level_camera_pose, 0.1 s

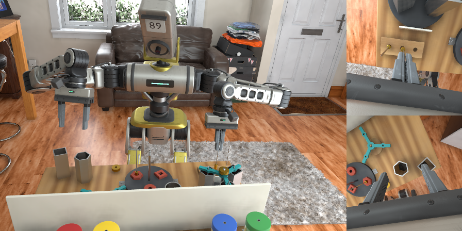R -295 456 792, -4 94 -34, -99 0 11, 66. L 199 556 860, 0 97 -24, -100 0 -3, 2. Base. Camera 675, 3 45 89, 100 -6 0
R426614448496594466401500511066 L550639465500597476400500497002 B500500500

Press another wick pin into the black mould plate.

L545632462499597476400500501000
